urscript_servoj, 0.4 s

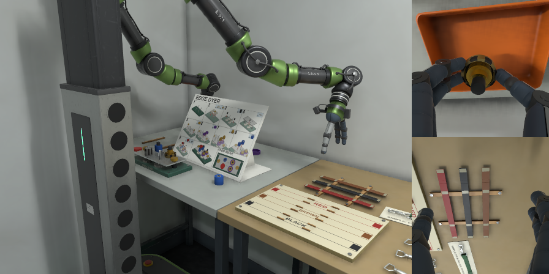R joints 41 32 53 -28 -115 -46, 442 -594 145, 0 0 -100, 100 0 0, 126, tips 0 -75 146, 12 74 147, -12 74 147. L joints -14 23 55 -38 -81 -83, 592 155 70, -1 -4 -100, 24 97 -4, 38, tips 0 27 144, 12 -27 146, -12 -29 146. Torso joints 791. Base. Camera -686 -1026 500, 71 65 -28, 68 -74 -1
servoj([0.7129, 0.5587, 0.9326, -0.4814, -2.0082, -0.8034]) # right
rq_move(0) # right
set_thumb([0.000, -0.075, 0.146]) # right
set_index([0.012, 0.074, 0.147]) # right
set_middle([-0.012, 0.074, 0.147]) # right
servoj([-0.2458, 0.4067, 0.9611, -0.6661, -1.4154, -1.4419]) # left
rq_move(178) # left
set_thumb([0.000, 0.027, 0.144]) # left
set_index([0.012, -0.027, 0.146]) # left
set_middle([-0.012, -0.029, 0.146]) # left
set_torso([0.791])
set_base([0.000, 0.000, 0.0000])

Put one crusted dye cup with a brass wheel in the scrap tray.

servoj([-0.2306, 0.4315, 0.9217, -0.6676, -1.3888, -1.4475]) # left
rq_move(208) # left
set_thumb([0.000, 0.004, 0.137]) # left
set_index([0.012, -0.007, 0.140]) # left
set_middle([-0.012, -0.007, 0.140]) # left
set_base([0.000, 0.000, 0.0001])
